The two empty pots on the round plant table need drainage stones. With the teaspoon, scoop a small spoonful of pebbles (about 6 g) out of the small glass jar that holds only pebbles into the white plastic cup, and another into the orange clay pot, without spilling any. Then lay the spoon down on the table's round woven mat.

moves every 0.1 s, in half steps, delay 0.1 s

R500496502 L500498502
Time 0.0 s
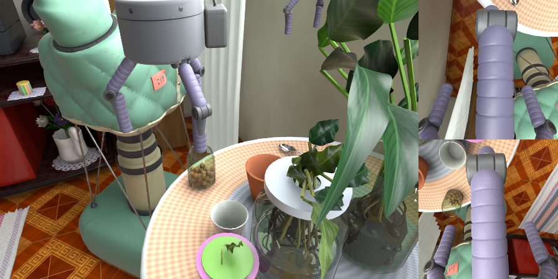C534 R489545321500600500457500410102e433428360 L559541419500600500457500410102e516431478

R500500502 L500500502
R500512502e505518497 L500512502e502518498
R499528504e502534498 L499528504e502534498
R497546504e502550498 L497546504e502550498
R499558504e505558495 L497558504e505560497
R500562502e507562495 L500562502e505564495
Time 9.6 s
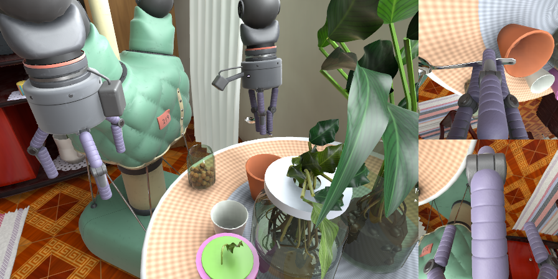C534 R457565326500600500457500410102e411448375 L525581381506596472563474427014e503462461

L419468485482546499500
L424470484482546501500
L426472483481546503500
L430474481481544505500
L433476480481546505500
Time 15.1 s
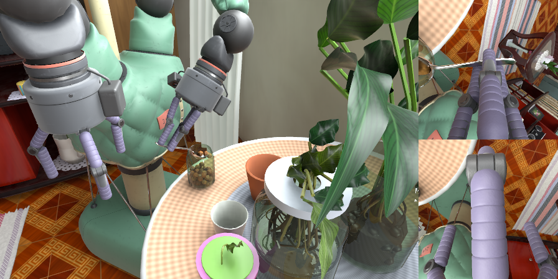C534 R457565326500600500457500410102e411448375 L478578364446576463471443423014e500470448

hold
hold
L500498502500500498500
L497504504505500495500
L495510503508500487500
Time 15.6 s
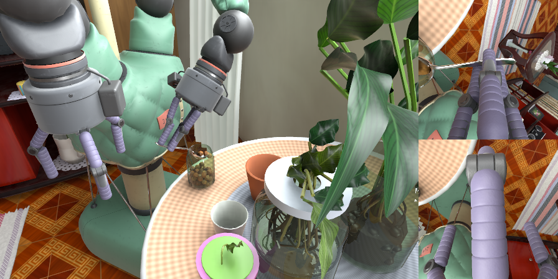C534 R457565326500600500457500410102e411448375 L478578364447576463471443423014e500470448

L493518503514500478500
L493522503517500473500
L492520499520500469500
L492516497520500469500
L491508494517500473500
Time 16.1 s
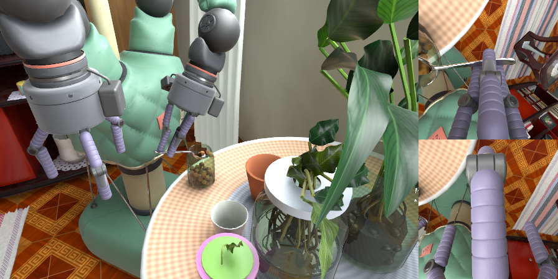C534 R457565326500600500457500410102e411448375 L477583364460588473463457417014e493469443

L491502496514500478500
L492492497
L494488499
hold
hold
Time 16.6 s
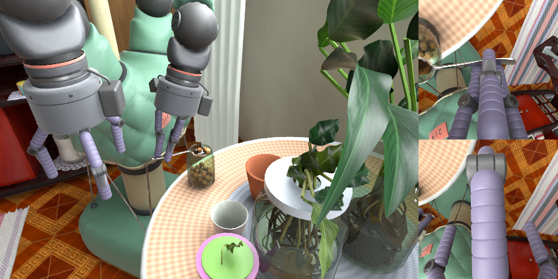C534 R457565326500600500457500410102e411448375 L476583362471593480458469415014e489468440

hold
hold
L500492502495500507500
L501488504489500516500
L505482507483500527500
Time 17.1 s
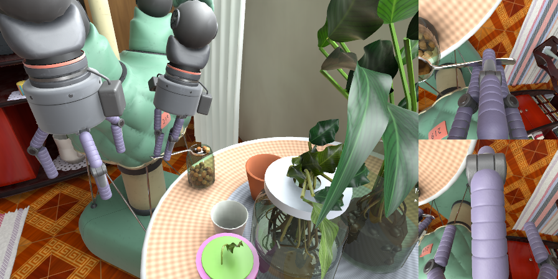C534 R457565326500600500457500410102e411448375 L476583362470593480459468415014e489468441

L510478510477500535500
L512476512473500538500
L514476513472500540500
L518474513471500539500
L520476514470500541500
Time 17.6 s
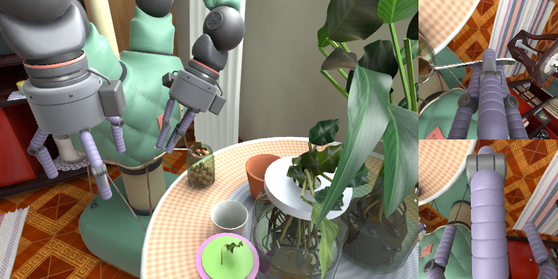C534 R457565326500600500457500410102e411448375 L477579364450579466469447421014e498469447

L522476514470498541500
L523478516470500541500
L523482518472500542500
L523488518472500540500
L518504513478500533500
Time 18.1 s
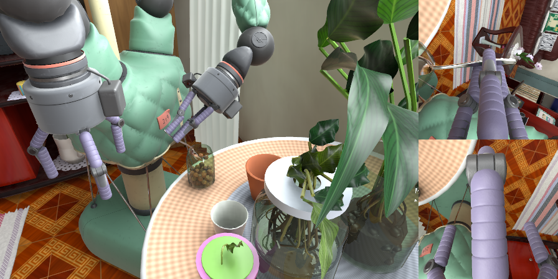C534 R457565326500600500457500410102e411448375 L483575367428550451491424436014e512479453

L510518510482500523500
L507526507487500518500
L507528507489500514500
L508526510492500513500
L508522510
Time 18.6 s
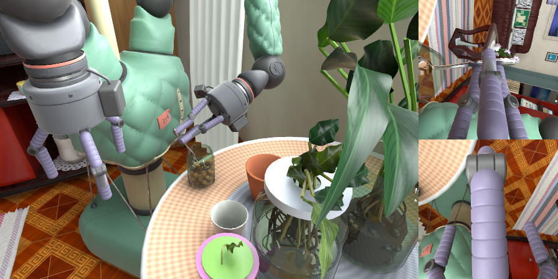C534 R457565326500600500457500410102e411448375 L485579369422532447503416445014e518489452

L505516507503498496500
L500510502511500484500
L494504497517500475500
L491502496520500469500
L489500496523500465500
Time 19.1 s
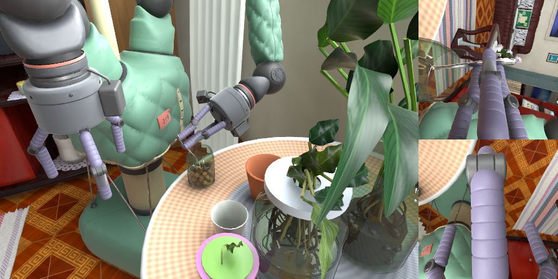C534 R457565326500600500457500410102e411448375 L485582369424539448498419442014e517487451

L485498493525500464500
L480494488525500464500
L475488483525500462500
L473486483523500465500
L475482483519500471500
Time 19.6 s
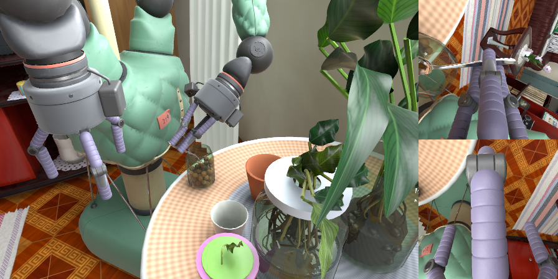C534 R457566326500600500457500410102e411448375 L482582367437566458479434428014e506475449

L480480488512500480500
L485478493506500487500
L490482498503500492500
L496486499
L498490500
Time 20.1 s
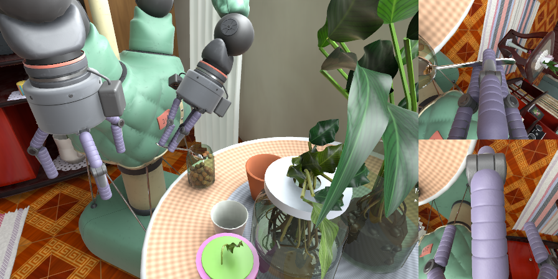C534 R457565326500600500457500410102e411448375 L478579364446576463472442424014e500471448

hold
hold
hold
hold
hold
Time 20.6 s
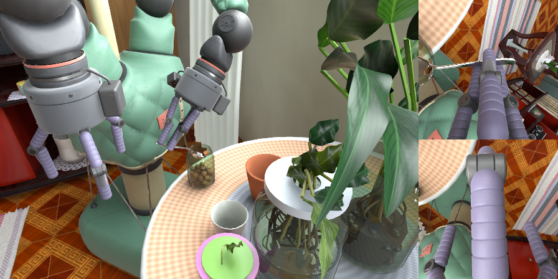C534 R457565326500600500457500410102e411448375 L478578364447576463471443423014e500470448

hold
hold
hold
hold
hold
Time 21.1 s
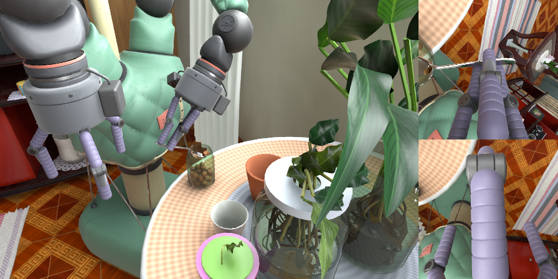C534 R457565326500600500457500410102e411448375 L478578364447576463471443423014e500470448

hold
hold
hold
hold
L498504502505500493500
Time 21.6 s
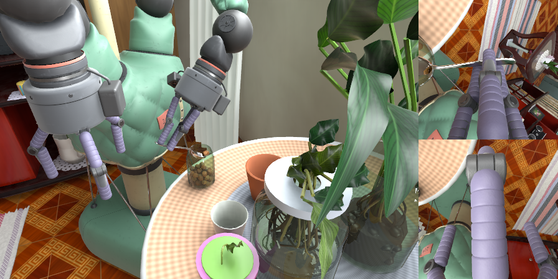C534 R457565326500600500457500410102e411448375 L478578364447576463471443423014e500470448

L496510499511500486500
L494518499516500479500
L494522499519500473500
L494522499520500469500
L492516497520500469500
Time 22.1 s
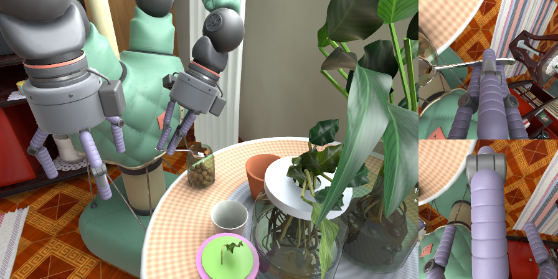C534 R457565326500600500457500410102e411448375 L477581364455584470466452419014e496470445

L491508496517500473500
L491500496514500478500
L492494497
L494490499
L496490499
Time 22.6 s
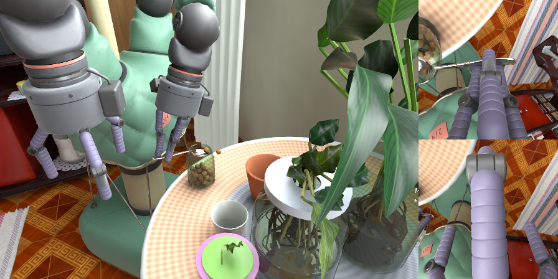C534 R457565326500600500457500410102e411448375 L476584363471594480458469414014e488468440

L498492500498500500500
hold
hold
hold
L502492500495496507500
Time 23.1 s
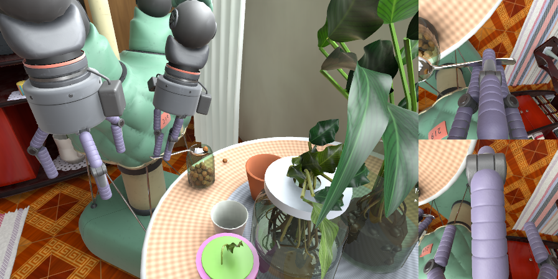C534 R457565326500600500457500410102e411448375 L475583362471594480458469415014e488468440

L506488499491490515500
L511484498484484521500
L514482499479480529500
L516480501474480532500
L520478502472480532500
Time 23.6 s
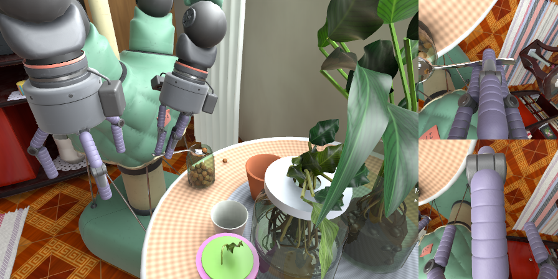C534 R457565326500600500457500410102e411448375 L477581362463588471469459415014e492468444

L521478506470482531500
L521478510468484533500
L520478514465490534500
L519478518465494534500
L521478518466496532500e555534522
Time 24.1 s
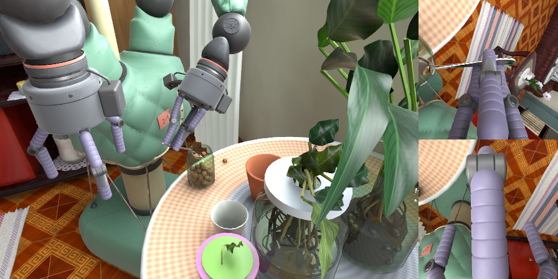C534 R457565326500600500457500410102e411448375 L481577363448566446493434425014e503472454

L521482520464498532500e555538522
L519492520466500532500
L517502519468500529500
R500496502 L510514514478500522500
L504524509485500514500
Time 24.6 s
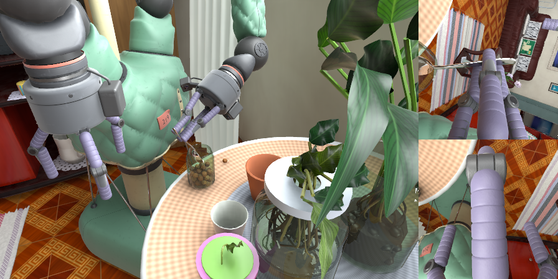C534 R457565326500600500457500410102e411448375 L485575367437541434509420441014e512479457

L503528507488500510500
L506526509488498510500
L508522512493498507500
L506518509498500500500
L501512504508500491500
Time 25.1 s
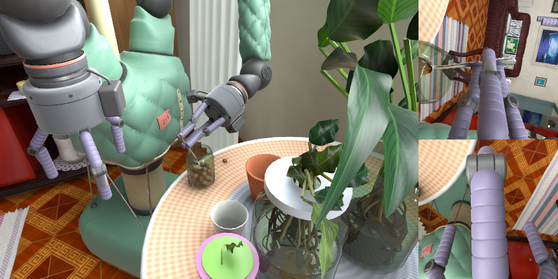C534 R457565326500600500457500410102e411448375 L487581368434528430517416449014e518489456

L496508499517500483500
L494502497524500478500
L491502494527500474500
L489498492530502471500
L486496489532500471500
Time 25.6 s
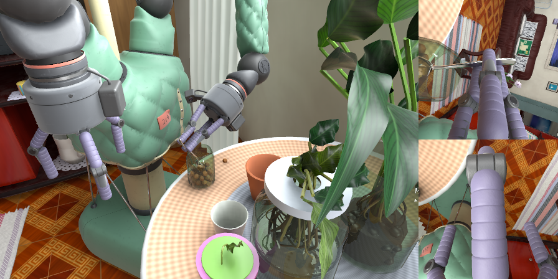C534 R457566326500600500457500410102e411448375 L486583368438543434508420440014e514484455

L480492484532500469500
L477488480532500469500
L478484478527500472500
L480482478523498476500
L484480485515498484500
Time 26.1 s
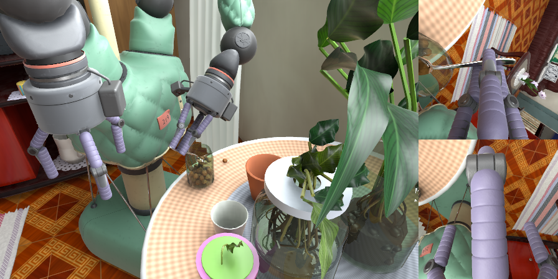C534 R457566326500600500457500410102e411448375 L482581364451570449491437423014e502471451

L490478490508500491500
L495480495505500495500
L496486497
hold
L498494502
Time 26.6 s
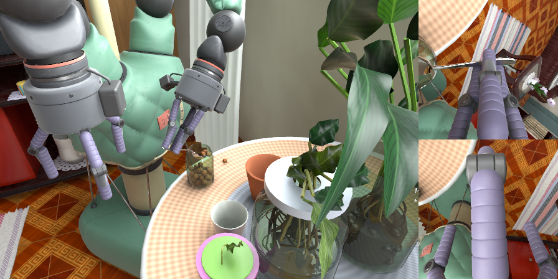C534 R457565326500600500457500410102e411448375 L480579361455576453488443419014e499468450

hold
hold
hold
hold
hold
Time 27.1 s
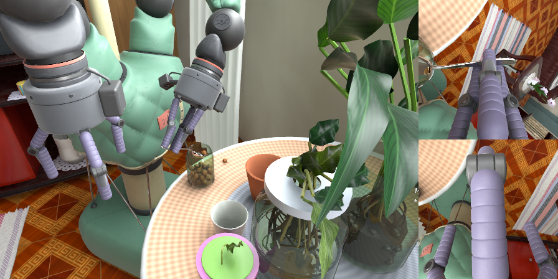C534 R457565326500600500457500410102e411448375 L480578361455576453488443419014e498468450

hold
L501494506493502505500
L502490511488506512500
L507484518480508521500
L509482520475510528500
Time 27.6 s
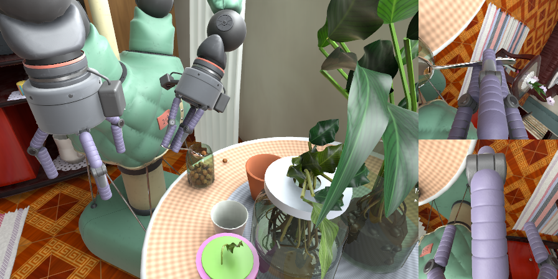C534 R457566326500600500457500410102e411448375 L480578362452573451489439421014e501469451

L512482523470512531500
L514482523468512533500
L516486525470512533500
L516490523472512533500
L513504519477510528500
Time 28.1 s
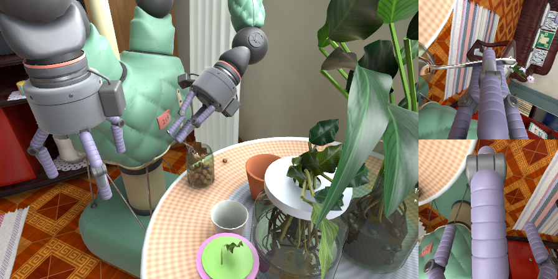C534 R457565326500600500457500410102e411448375 L483575367434548443498423436014e512478455

L508516514482506521500
L504526509487502516500
L505528507490500512500
L508526510490500512500
L510524512490500512500
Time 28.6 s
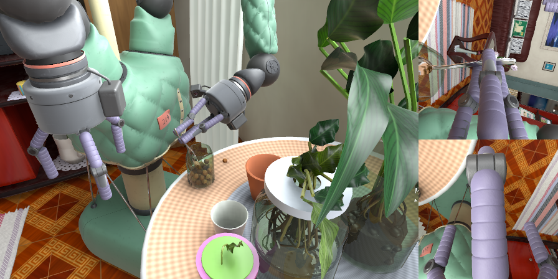C534 R457565326500600500457500410102e411448375 L485579369426532441507417445014e517487454

L508518510495500503500
L503512505503500492500
L498508500513500484500
L494504499518500477500
L492502497521500473500
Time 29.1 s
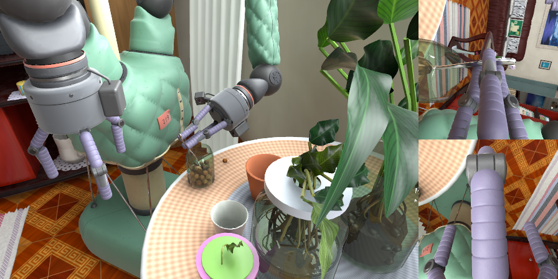C534 R457565326500600500457500410102e411448375 L486582370426531441508416446014e519491453

L491498496524500470500
L485498493526500468500
L482494489526500466500
L478490486526500466500
L475486481526500466500
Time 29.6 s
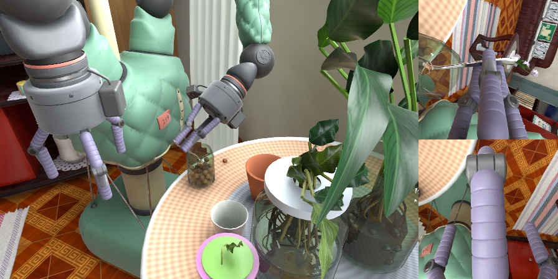C534 R457566326500600500457500410102e411448375 L484583368435555448492427433014e512480452

L475482481522500469500
L477482484517500475500
L484482489511500484500
L489482494508500491500
L492482497
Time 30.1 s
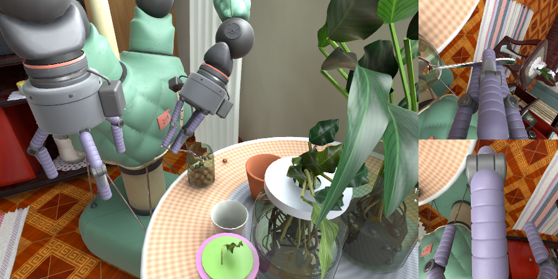C534 R457566325500600500457500410102e411448375 L479580364448574458478441423014e501471449

L494486499503500496500
L496490499500500498500
hold
L500496502
hold
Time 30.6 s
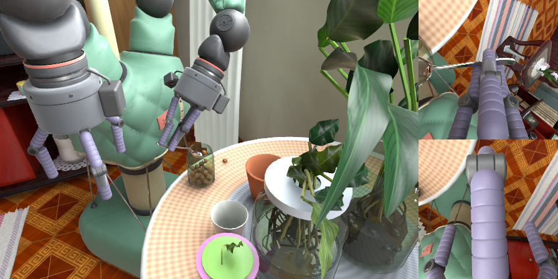C534 R457565326500600500457500410102e411448375 L478578364449576460477443421014e499469449

hold
hold
hold
hold
hold
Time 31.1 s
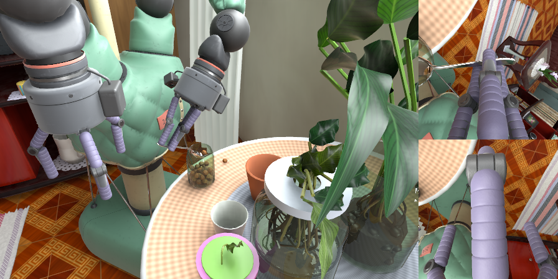C534 R457566326500600500457500410102e411448375 L478578364449576460477443421014e499469449

hold
hold
hold
hold
hold
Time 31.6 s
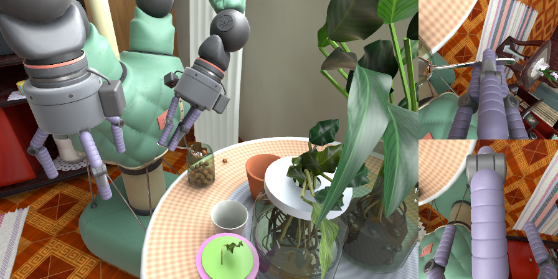C534 R457566326500600500457500410102e411448375 L479578364449576460477443421014e499469449

hold
L504492503495496505500
L509488504490492512500
L515484505482488521500
L519482507475484528500
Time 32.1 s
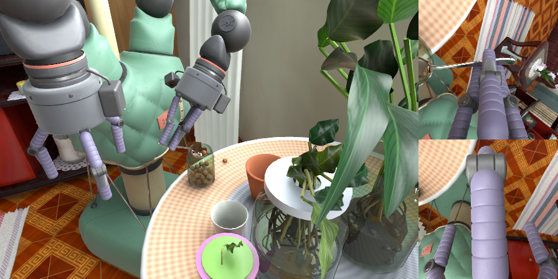C534 R457566326500600500457500410102e411448375 L479578364447573456481439423014e501470451

L523482510472480530500
L526484513470480531500
L526486515468480529500
L524490514468480529500
L518502511471482523500
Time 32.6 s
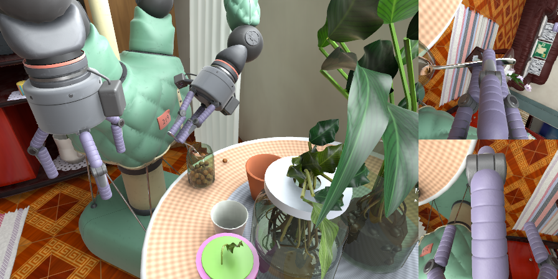C534 R457565326500600500457500410102e411448375 L484575366442552438503425434014e508474457

L512514510476486518500
L509524508483490513500
L505528507486496510500
L504528511488498510500
L508524514486500510500
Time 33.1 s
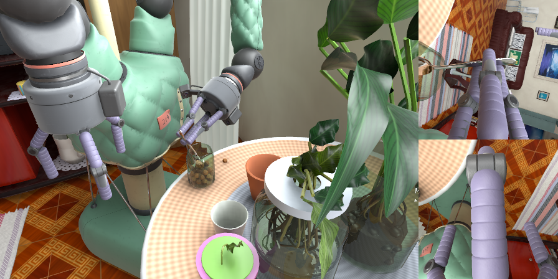C534 R457565326500600500457500410102e411448375 L487578367442533425519417448014e514484458

L506520513493500507500
L504516509502500498500
L500510502514500490500
L496506499521500484500
L492502497526500478500
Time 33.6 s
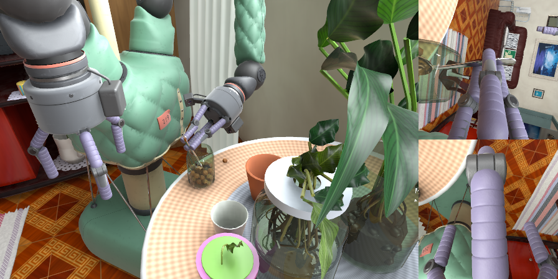C534 R457565326500600500457500410102e411448375 L488583369442531425521416449014e516487458

L491500494531500477500
L490496490533500475500
L486492485533500474500
L483490481536500472500
L480486478536500472500
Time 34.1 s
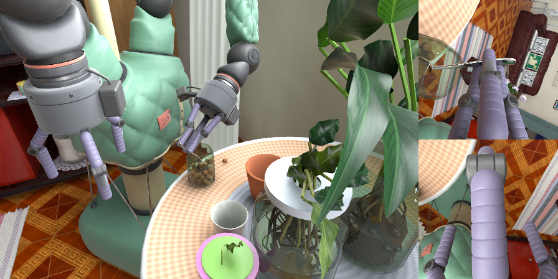C534 R457566326500600500457500410102e411448375 L486583367448553433509426434014e509478457

L480484476531500475500
L482482478526500478500
L487480481517500485500
L490480488
L493482493503498496500
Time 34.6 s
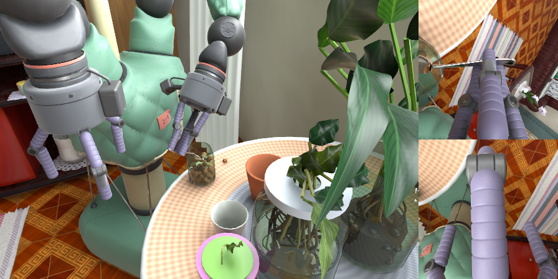C534 R457566326500600500457500410102e411448375 L482580362460575448497442419014e499468451

L496486499
L498490502
L498492502500500500500
hold
hold
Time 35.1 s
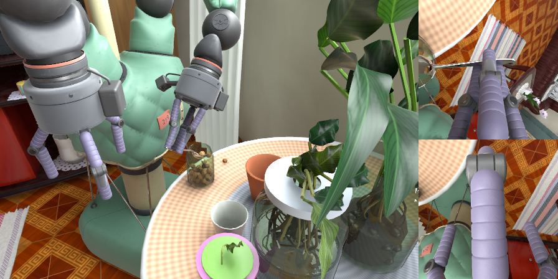C534 R457565326500600500457500410102e411448375 L482578361461576448497442418014e498467451

L500498502
hold
hold
hold
hold
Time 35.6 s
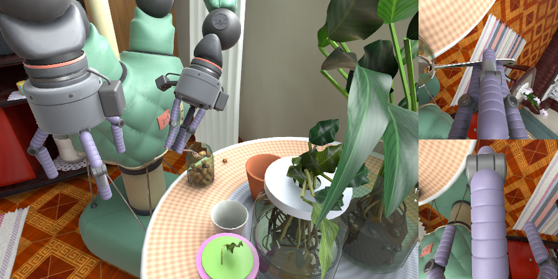C534 R457566326500600500457500410102e411448375 L482578361461576448497443418014e498467451

hold
hold
hold
L497496504
L495496507502500498500
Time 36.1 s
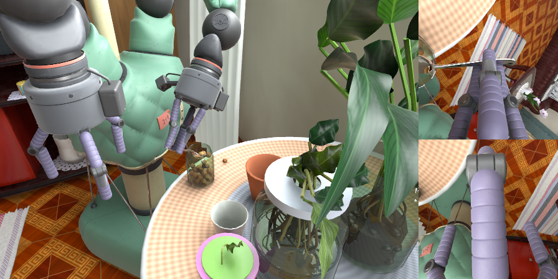C534 R457566326500600500457500410102e411448375 L482579361461576448497443418014e498467451

L490498508505500497500
L488502508510500492500
L487510504519500487500
L490518500526500480500
L491522496531500477500
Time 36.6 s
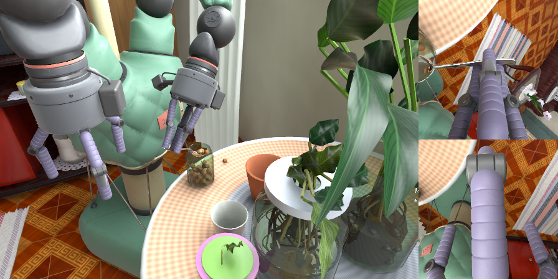C534 R457565326500600500457500410102e411448375 L480580362464581454494449414014e495465448

L493522495529500475500
L495516495524500478500
L496510497519500483500
L500504500
L500500500505498495500
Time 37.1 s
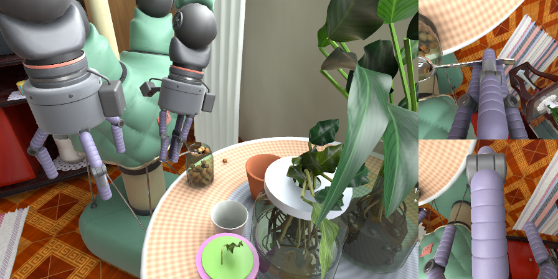C534 R457566325500600500457500410102e411448375 L478584361476592469487466407014e489466442

hold
hold
hold
hold
hold
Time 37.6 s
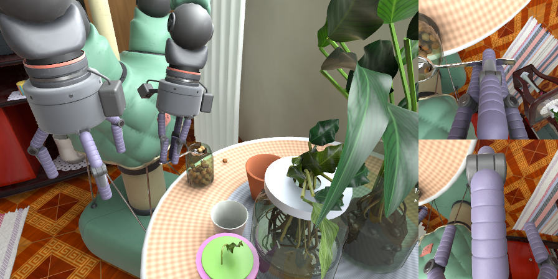C534 R457565326500600500457500410102e411448375 L479584360479593471487468406014e488466441

hold
hold
hold
hold
L500496502
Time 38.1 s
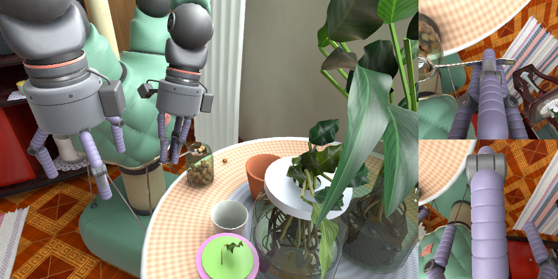C534 R457566326500600500457500410102e411448375 L479584360478593471487468406014e488466441

L500492500
L501488496498500502500
L499478492495500503500
L500470490495500505500
L499464492498500502500
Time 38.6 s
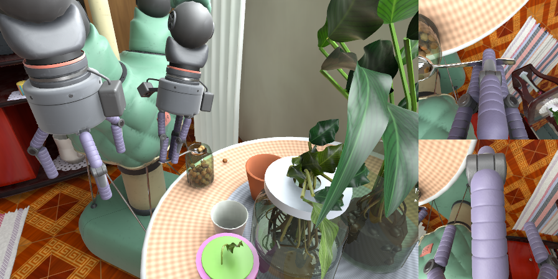C534 R457566326500600500457500410102e411448375 L479582359477593470488467406014e489465441

L499462492502502498500
L502464480503504496500
L509470463499508496500
L514476444494512499500
L520480433490516500500
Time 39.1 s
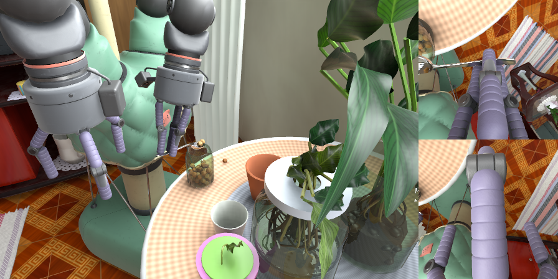C534 R457565326500600500457500410102e411448375 L479576356478593471486467407014e487464441

L524480425486516501500
L526482423483518503500
L526486425483516505500
L525490427483516505500
L524496433483514503500
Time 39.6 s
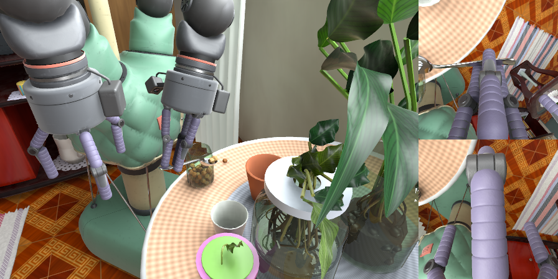C534 R457565326500600500457500410102e411448375 L485573339472589465474458413014e491474433

L523504439484512501500
L519520451484508499500
L515530460484504499500
L512534470484500497500
L508528479488498498500
